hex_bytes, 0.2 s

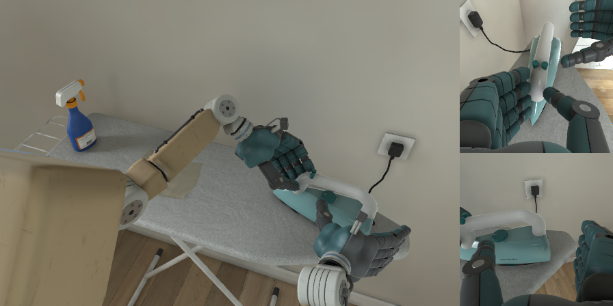R 320 718 501, 53 36 77, 81 5 -58, 156, tips 0 -96 181, 43 93 184, 14 93 184, -14 93 184, -43 93 184. L 186 715 658, 74 64 -23, -29 -1 -96, 22, tips 0 27 180, 43 -21 184, 14 -21 184, -14 -21 184, -43 -21 184. Camera 1702, 2 69 72, 100 -2 0

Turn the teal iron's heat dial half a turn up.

800800800800800800000800800800800800800800800800800800800800800800800800800800800800E158008057E78007C37F58007C37F58007C37F58007C37F5
